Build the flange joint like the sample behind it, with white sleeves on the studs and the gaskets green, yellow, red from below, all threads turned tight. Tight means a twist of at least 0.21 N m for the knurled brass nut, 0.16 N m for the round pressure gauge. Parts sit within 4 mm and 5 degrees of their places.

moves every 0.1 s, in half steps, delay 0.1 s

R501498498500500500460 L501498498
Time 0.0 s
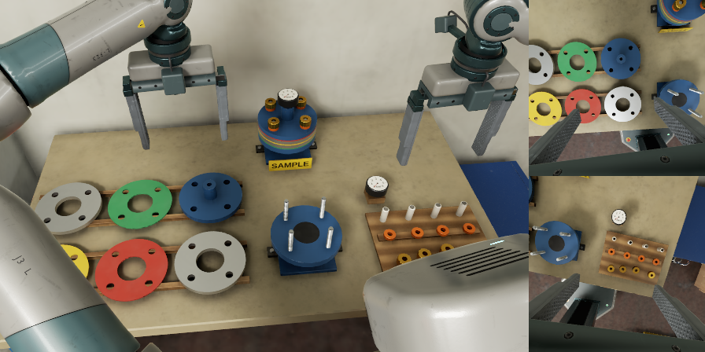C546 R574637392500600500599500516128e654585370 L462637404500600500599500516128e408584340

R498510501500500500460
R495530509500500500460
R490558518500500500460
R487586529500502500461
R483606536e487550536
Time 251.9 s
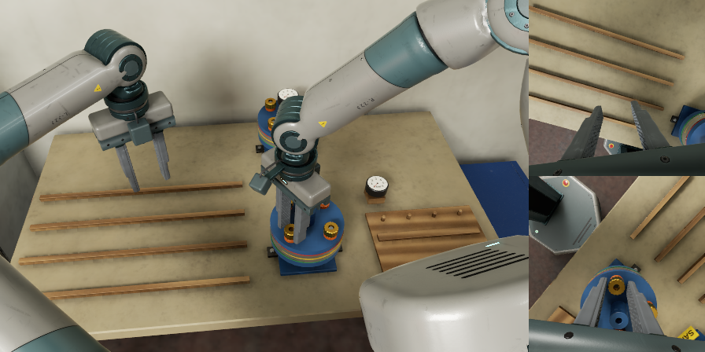C546 R510678382500600500429500571036e574555365 L443658399500600500587500550050e393601331

R502498499500354500500
R501498498500350500500
R501498498502350501500
R502498499501350502500
R502498499499350502500
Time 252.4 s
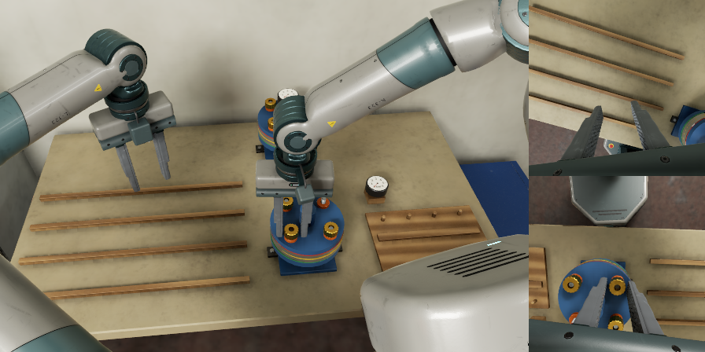C546 R510677382500600500401500483036e583566377 L443658399500600500586500550050e393601331

R502500499500348500500e533564550
R502500499500348500500
R502500499500348500500
R502498499500348500500e522560538
R502498499500348500500
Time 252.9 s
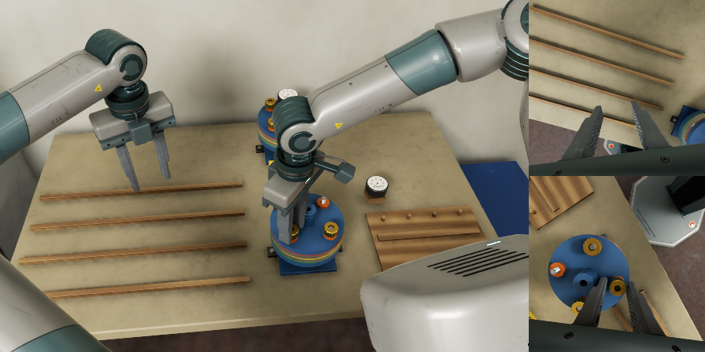C546 R510678382500600500461500408036e589578386 L443658399500600500587500550050e393601331

R502498499500350500500
R502498499500350500500e514556529
R502500499500348500500
R502500499500348500500
R502500499500348500500e509552524
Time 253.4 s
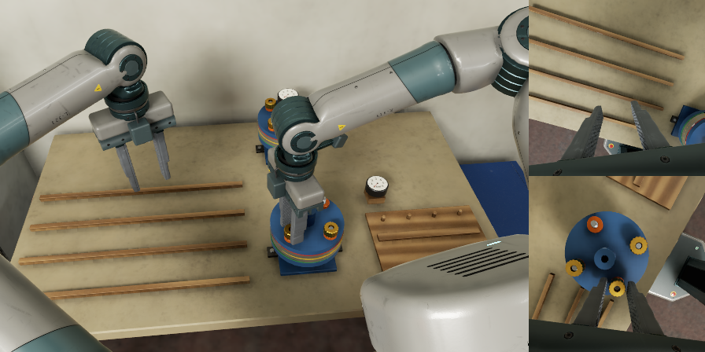C546 R510677382500600500555500417036e592588391 L443658399500600500587500550050e393601331

R502498499500348500500
R502498499500348500500
R503498497500348500500e505544516
R502498499500348500500
R501498498500350500500
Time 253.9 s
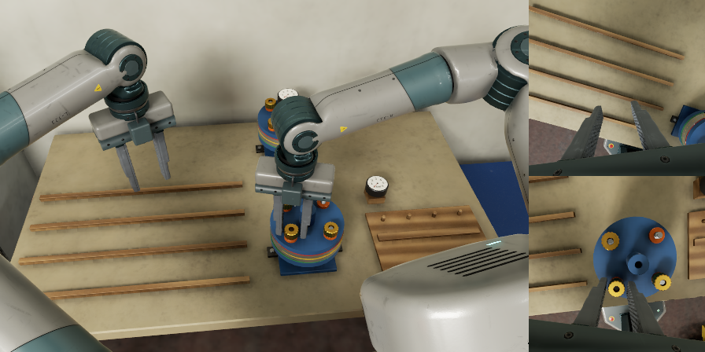C546 R511678382500600500600500501036e594596394 L443658399500600500587500550050e393601331

R502498499500350500500e500540513
R502500499500348500500
R502498499500348500500
R502500499500352500500e499536510
R501498498502370501500
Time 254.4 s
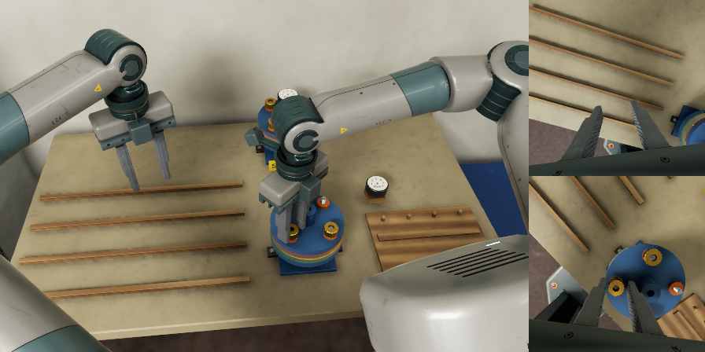C546 R510677383500600500554500584036e594604397 L443658399500600500587500550050e393601331

R503498497502394501479
R501498496502428501500
R504498501500458500500
R504498501500478500500
hold
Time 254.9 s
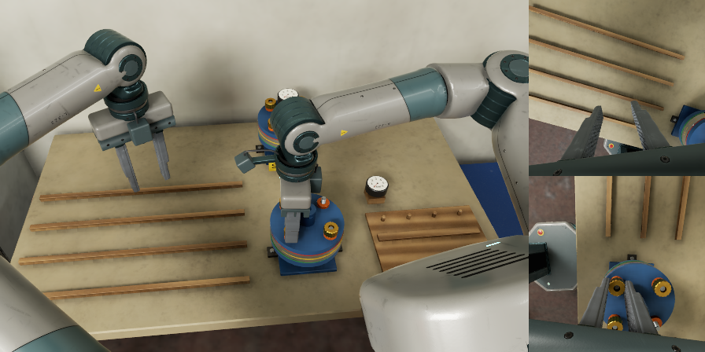C546 R510678382500600500498500600027e594607398 L443658399500600500586500550050e393601331

hold
hold
hold
R504498501500546500500
R504498501500590500500
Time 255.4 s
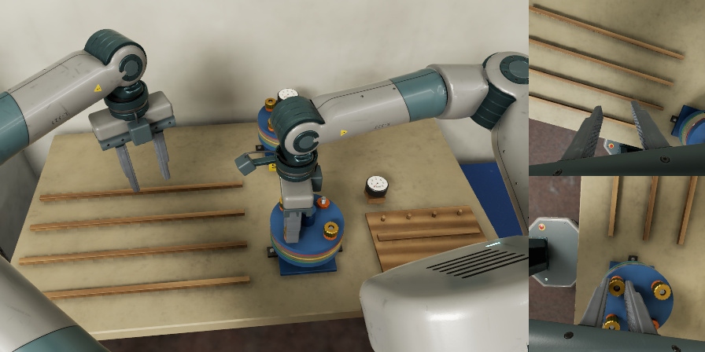C546 R510678382500600500495500600027e594607398 L443658399500600500586500550050e393601331

R504498501500630500500e496472493
R504498501500646500500
R504498501500652500500
R504498501500654500500e495462488
R504498501500656500500
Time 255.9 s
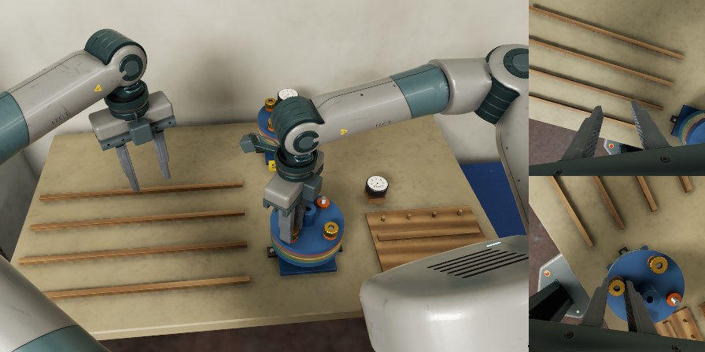C546 R510678382500600500569500572027e594601396 L443658399500600500587500550050e393601331

R504498501500656500500
R504498501500656500500e494458486
R504498501500656500500
R504498501500656500500
R504498501500656500500e491454481
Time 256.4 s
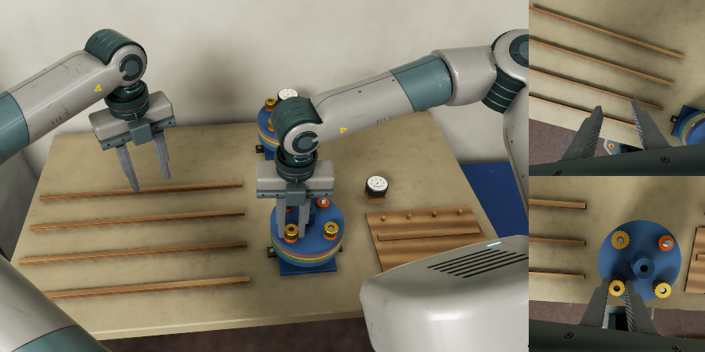C546 R510678382500600500598500481027e593593393 L443658399500600500587500550050e393601331

R504498501500656500500
R504498501500656500500
R504498501500656500500e484452476
R504498501500656500500
R504498501500656500500
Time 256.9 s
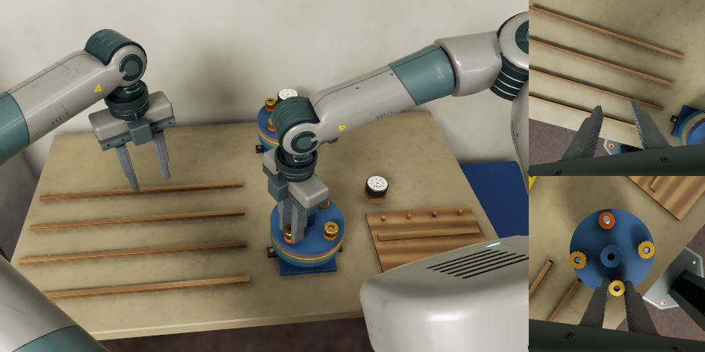C546 R510678382500600500537500407027e591584389 L443658399500600500587500550050e393601331

R504498501500656500500e478446468
R504498501500656500500
R504498501500656500500
R504498501501656498500
R504498501501656498500e465442458
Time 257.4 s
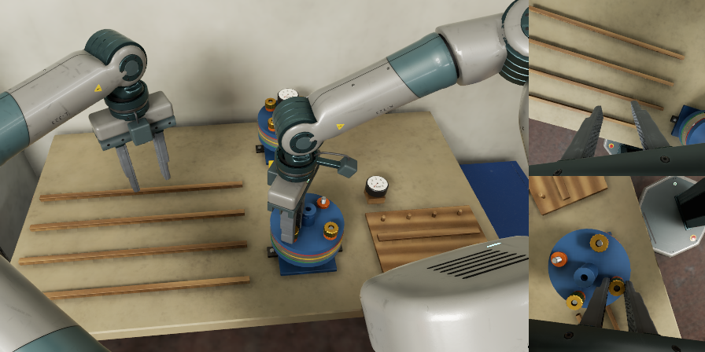C546 R510678382499600500441500419027e588574383 L443658399500600500587500550050e393601331

R504498501501656498500
R504498501500656500500
R504498501501656498500
R504498501501656498500e449442440
R504498501501656498500
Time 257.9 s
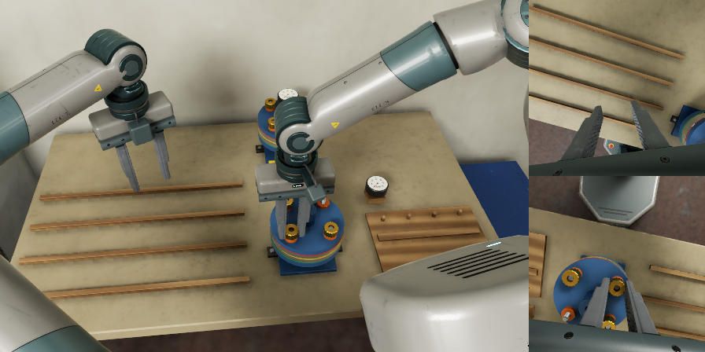C546 R510678382499600500400499505027e581563374 L443658399500600500587500550050e393601331

R504498501501652498500
R504498501501634498500
R504498501502600499510
R504498501502526499509
R504498501501452498500
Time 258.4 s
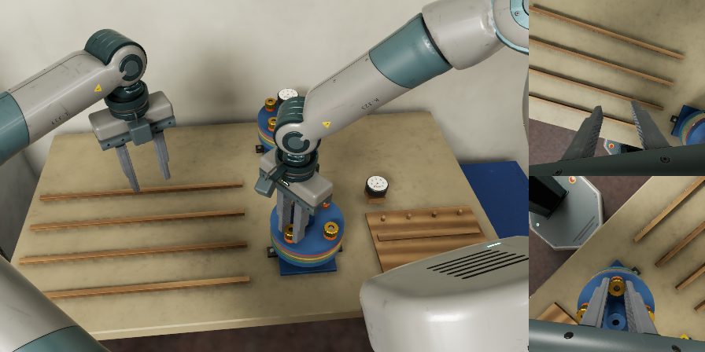C546 R510678382499600500439500579036e573555364 L443658399500600500587500550050e393601331

R504498499501394498500
R504500499500366500500
R502500499500354500500
R502498499500350500500
R501498498502350501500
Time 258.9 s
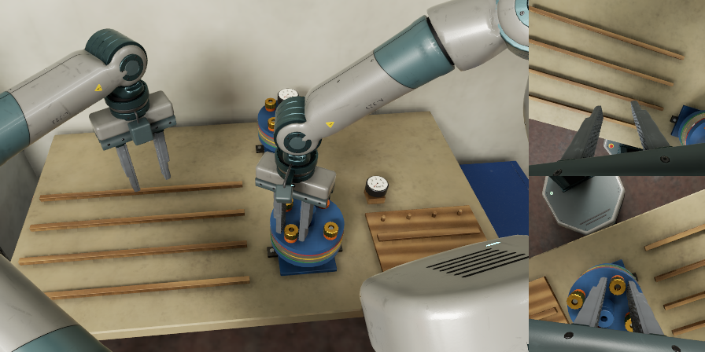C546 R511678382500600500403500523036e581563374 L443658399500600500587500550050e393601331

R502498499502350501500
R502498499500350500500e533562550
R502498499500348500500
R502498499500348500500
R501500498500348500500e523562541
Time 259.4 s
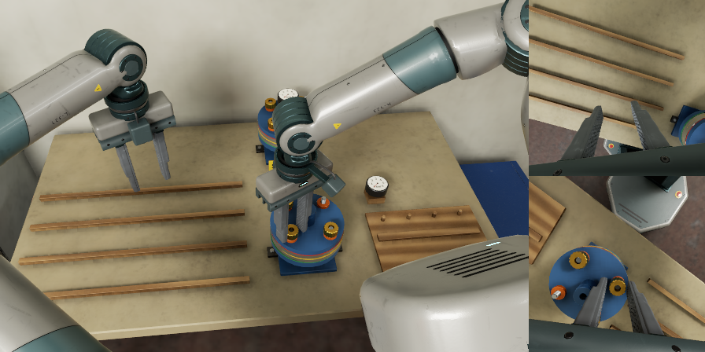C546 R510678382500600500428500431036e588574383 L443658399500600500587500550050e393601331

R502500499500348500500
R502500499500348500500
R502498499500350500500e515556532
R502498499500350500500
R501498498500350500500
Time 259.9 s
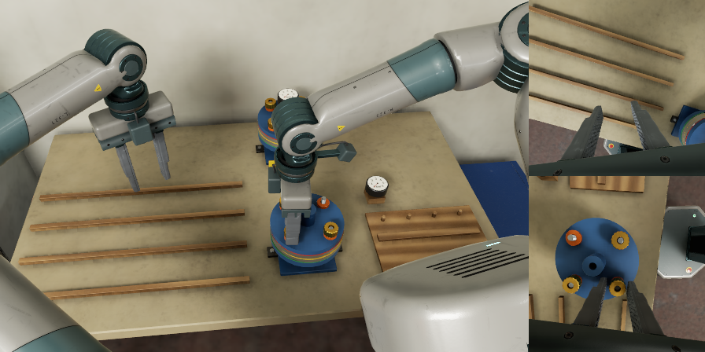C546 R510678382500600500519500402036e591585390 L443658399500600500587500550050e393601331

R502498499500348500500e509552524
R502500499500348500500
R502500499500348500500
R501498498500348500500e503546518
R502498499500348500500
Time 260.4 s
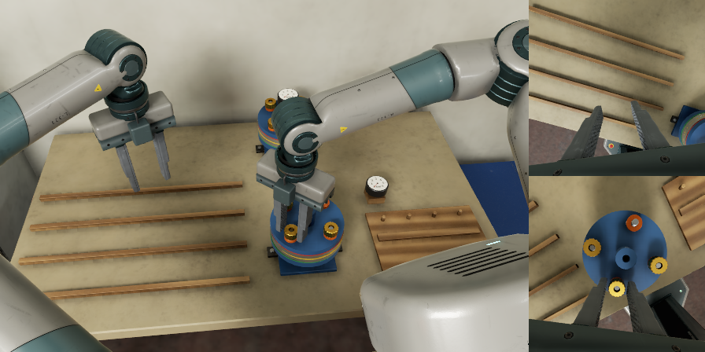C546 R510678382500600500593500462036e593594394 L443658399500600500587500550050e393601331

R502498499501348498500
R502498499500348500500e502542513
R503498497500348500500
R502498499500348500500
R502498499500348500500e499538510
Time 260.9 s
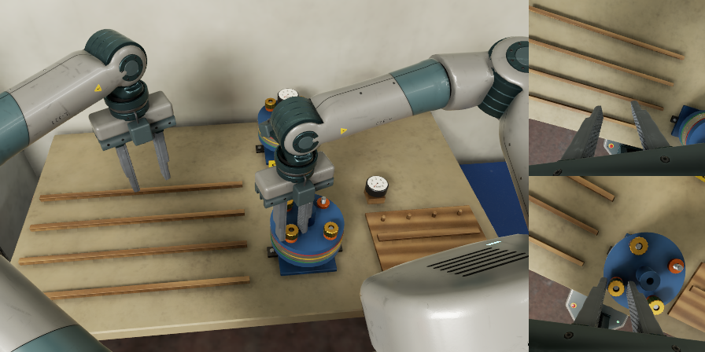C546 R510678382500600500582500557036e594602396 L443658399500600500586500550050e393601331

R502500499502352501500
R503500497500370500500
R503498497500396500479
R501498498500428500500
R502498501502458499500
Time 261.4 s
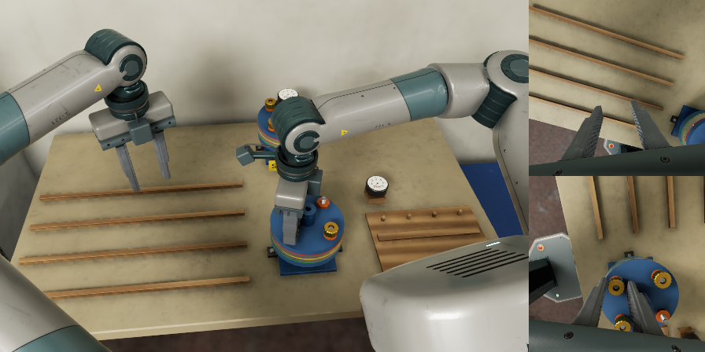C546 R510678382500600500510501600027e594608398 L443658399500600500587500550050e393601331

R502498501502478501500
hold
hold
hold
hold
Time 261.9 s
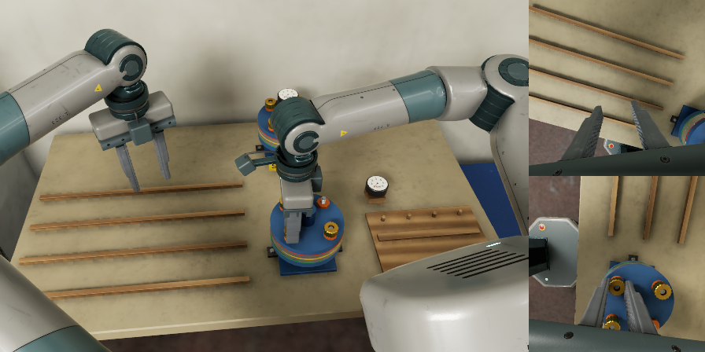C546 R510678382500600500495500600027e594608398 L443658399500600500587500550050e393601331

hold
hold
R502498501502546501500e499488498
R502498501502590501500
R502498501502630501500e500466492
R502498501500646500500
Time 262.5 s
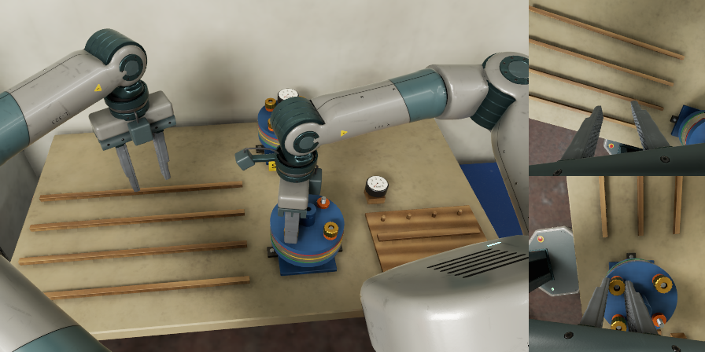C546 R510678382500600500528500596027e594606397 L443658399500600500587500550050e393601331

R502498501500652500500
R502498501500654500500e497462489
R502498501500656500500
R504498501500656500500
R504498501500656500500e494460486
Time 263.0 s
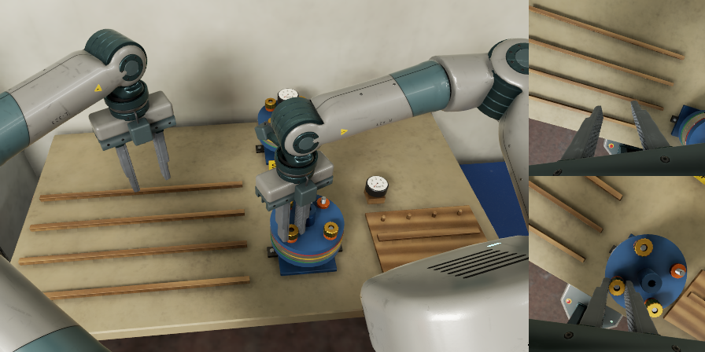C546 R510678382500600500595500530027e594599395 L443658399500600500587500550050e393601331

R504498501500656500500
R504498501500656500500
R504498501500656500500e491456483
R504498501500656500500
R504498501500656500500
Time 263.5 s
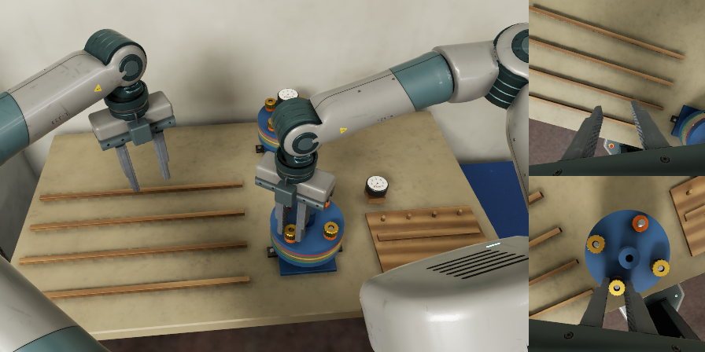C546 R510678382499600500577500436027e593591392 L443658399500600500586500550050e393601331

R504498501500656500500e486454479
R504498501500656500500
R504498501500656500500e481448473
R504498501500656500500
R504498501500656500500e476444468
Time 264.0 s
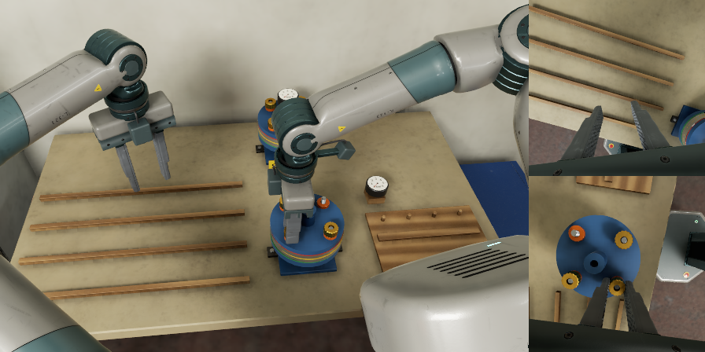C546 R510678382500600500488500401027e590581388 L443658399500600500587500550050e393601331

R504498501500656500500
R504498501500656500500
R504498499500656500500e469444459
R504498499500656500500
R504498499500656500500
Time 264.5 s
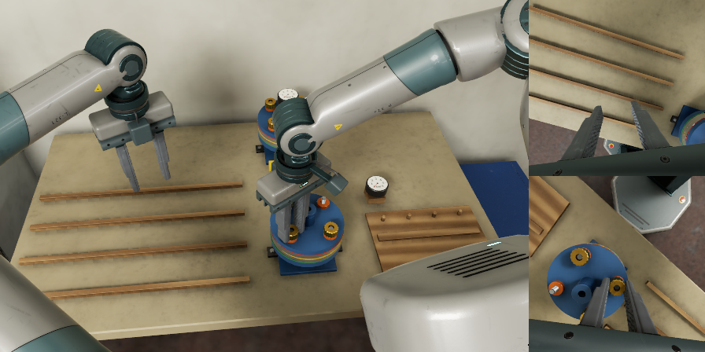C546 R510678382500600500410500457027e586570381 L443658399500600500587500550050e393601331

R504498499500654500500e458442447
R504498499500654500500
R504498499500652500500
R504498499500650500500
R504498501500630500500
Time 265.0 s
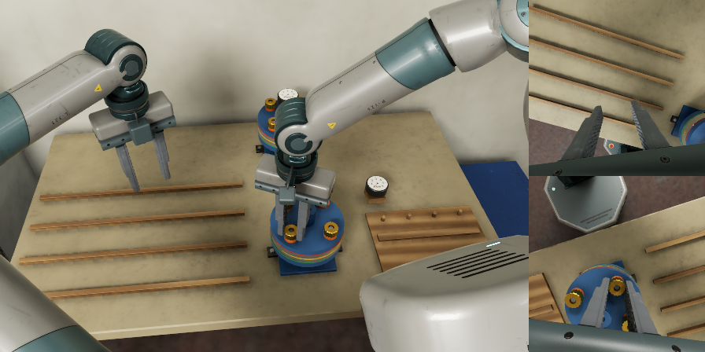C546 R510678382499600500415500553027e578559370 L443658399500600500587500550050e393601331

R504498501501598498510
R502498501501524498509
R502498501501450498500
R502498499500392500500
R502500499500364500500
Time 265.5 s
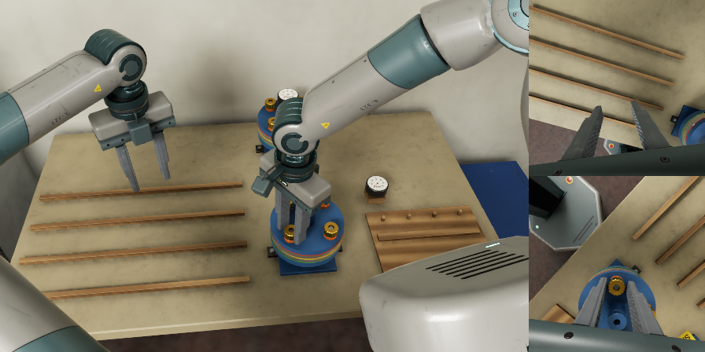C546 R510678382500600500424500565036e576558368 L443658399500600500587500550050e393601331

R502498499499354502500
R501498498500350500500
R502498499500350500500e539562556
R502498499502350501500
R502500499500348500500
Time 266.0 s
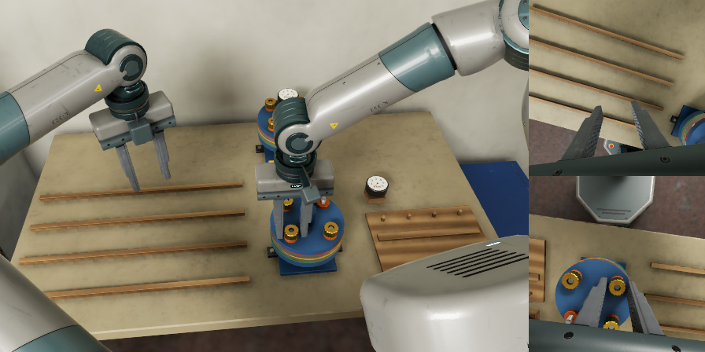C546 R510678382500600500404500473036e584569379 L443658399500600500587500550050e393601331

R502498499499348502500
R502500499500348500500e526562544
R502498501499350502500
R502498499500348500500
R502498499500348500500e516556530
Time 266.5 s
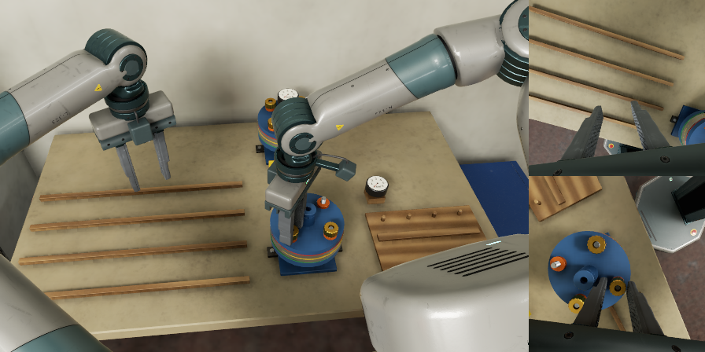C546 R510678382500600500470500405036e590580387 L443658399500600500587500550050e393601331

R502498499500348500500
R502500499500348500500
R502500499500350500500e511552524
R502500499500350500500
R502498499500348500500
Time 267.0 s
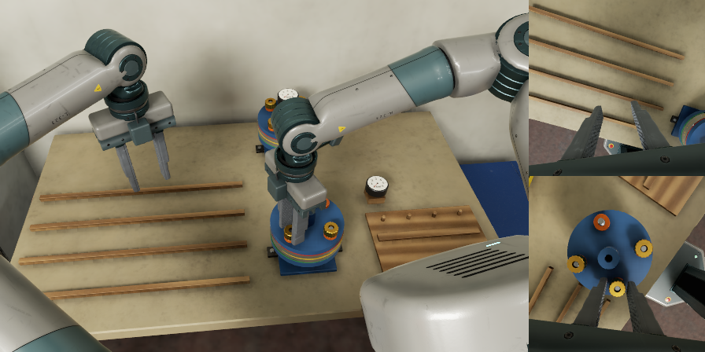C546 R510678383500600500564500423036e592590392 L443658399500600500587500550050e393601331

R503498497500348500500e504550520
R503498497500348500500
R501498498500348500500e504542516
R501498498500348500500
R502500499500348500500
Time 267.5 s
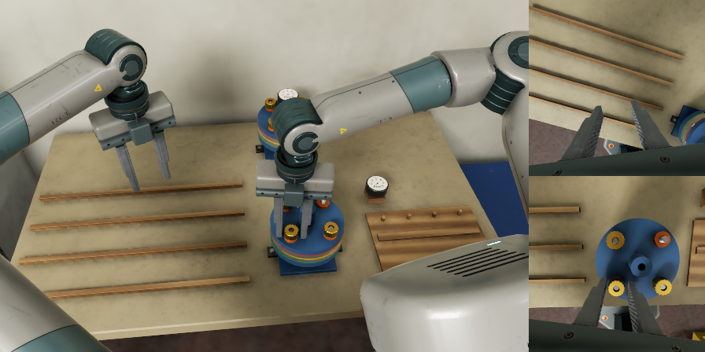C546 R510678382500600500599500511036e594598395 L443658399500600500587500550050e393601331

R502498499500348500500e503536511
R502500499500348500500
R502498499502348501500
R503498497500352500500
R503498497500370500500
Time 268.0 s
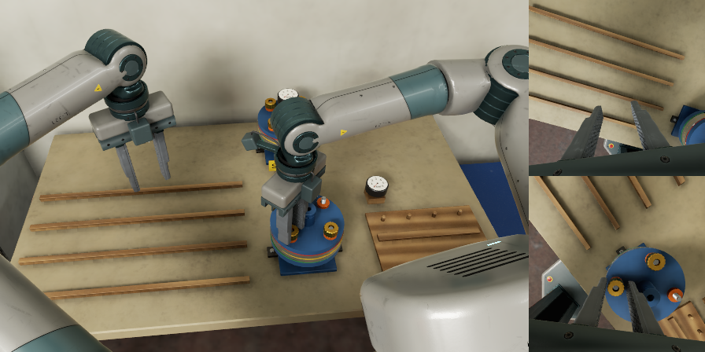C546 R510678382500600500545500589036e594605397 L443658399500600500587500550050e393601331

R502498499500396500479e498524506
R502500499500430500500
R501498498502458501500
R502498501502478501500
hold
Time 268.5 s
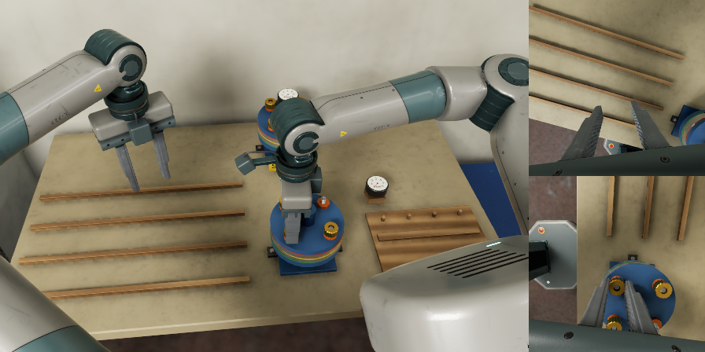C546 R510678382500600500497500600027e594608398 L443658399500600500586500550050e393601331

hold
hold
hold
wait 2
R502498501502546501500
R502498501502592501500e499480496
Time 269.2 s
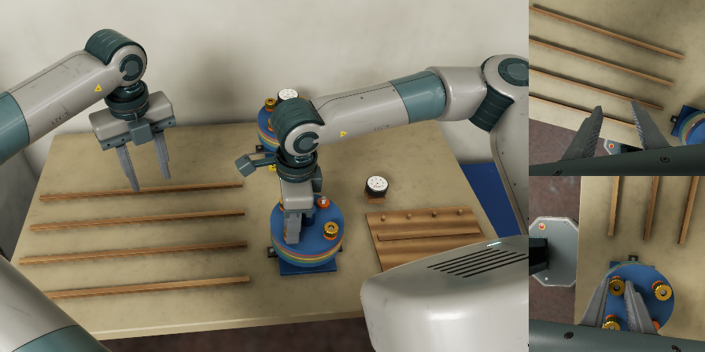C546 R510678382500600500495500600027e594608398 L443658399500600500587500550050e393601331

R502498501502630501500
R502498501502648501500
R502498501500654500500e499462489
R502498501500656500500
R502498501500658500500
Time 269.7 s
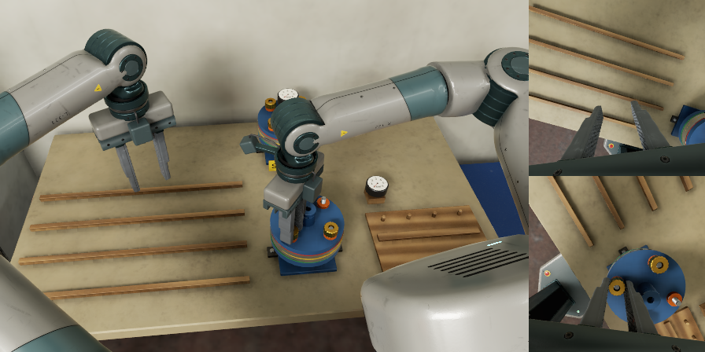C546 R510678382500600500570500572027e594602396 L443658399500600500586500550050e393601331

R504498501500658500500
R504498501500658500500e493462488
R504498501500658500500
R504498501500658500500
R504498501500658500500e491456483
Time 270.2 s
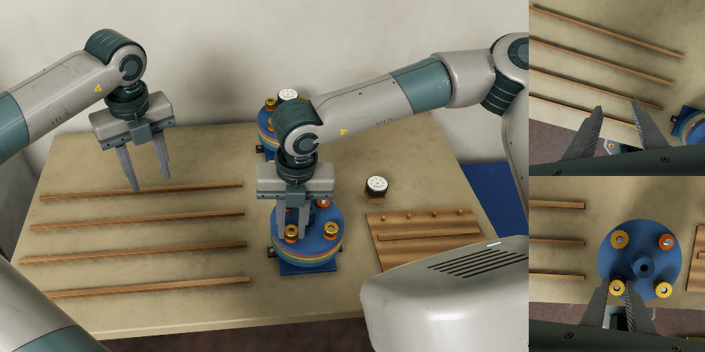C546 R510678382499600500598501479027e593595394 L443658399500600500586500550050e393601331

R504498501500658500500
R504498501500658500500
R504498501500658500500e486452477
R504498501500658500500
R504498501500658500500
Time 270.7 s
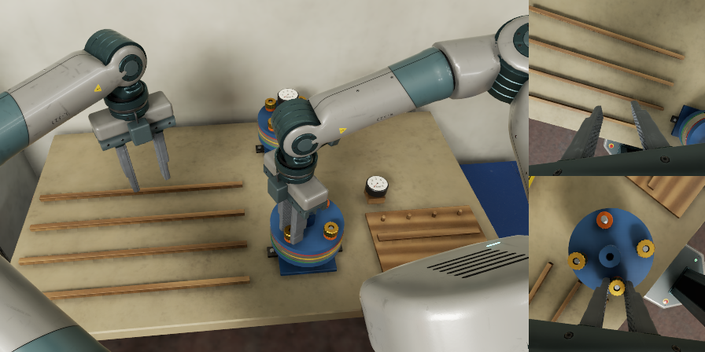C546 R510678382499600500534500406027e592586390 L443658399500600500586500550050e393601331

R504498501500654500500e481448473
R504498501500638500500
R504498501500620500500
R504498501500606500500
R504498499500600500500e482466476
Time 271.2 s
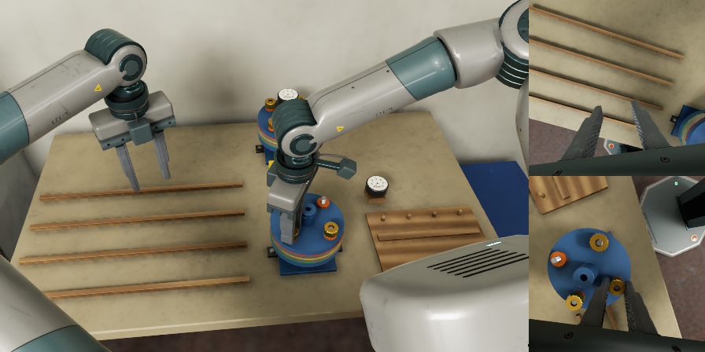C546 R510678382500600500447500415027e589577385 L443658399500600500587500550050e393601331

R504498499500596500500
R504498499500596500500
R504498499500594500500
R504498499500594500500e479466475
R504498499500592500500
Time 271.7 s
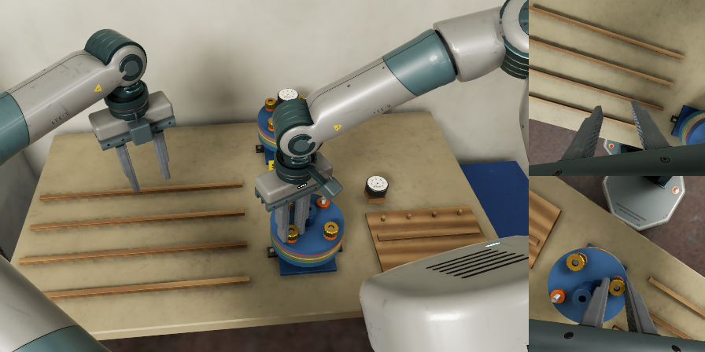C546 R510679382500600500407500462027e586571381 L443658399500600500587500550050e393601331

R504498499500594500500
R504498499500594500500
R504500499500592500500
R502498499500500500500
hold
